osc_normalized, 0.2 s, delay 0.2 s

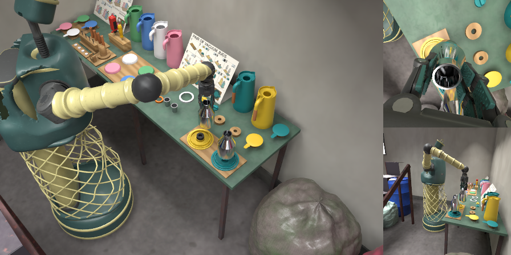R 800 -127 266, 2 0 -100, 99 -14 2, 46. Base. Camera 471 -1506 1665, 12 65 -75, 98 -19 -1

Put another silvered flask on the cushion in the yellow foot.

[-0.058, -0.054, 0.004, 0.000, 0.000, 0.000, 0.35, 0.000, 0.000, 0.000]
